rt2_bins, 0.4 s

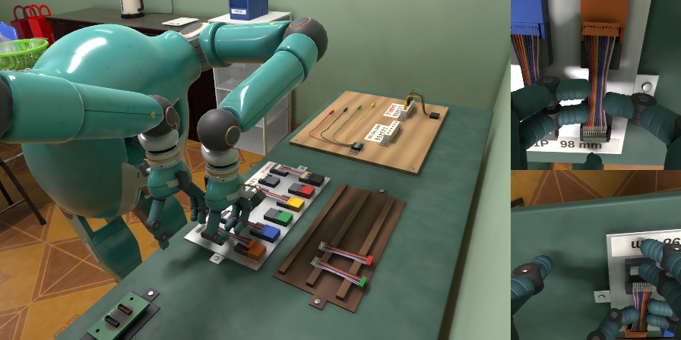R 330 -119 38, 11 -4 -99, -2 100 -4, 76, tips 0 -47 146, 12 46 147, -12 46 146. L 410 -66 18, 0 0 -100, 7 -100 0, 9, tips 0 14 129, 12 -12 130, -12 -12 131. Base. Camera 804 -480 532, -52 67 -54, 81 59 -4

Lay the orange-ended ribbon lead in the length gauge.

0 130 126 121 128 128 128 101 128 128 128 128 128 128 128 128 128 125 127 125 128 127 127 255 128 128 128 128 128 128 128 128 128 128 128 128
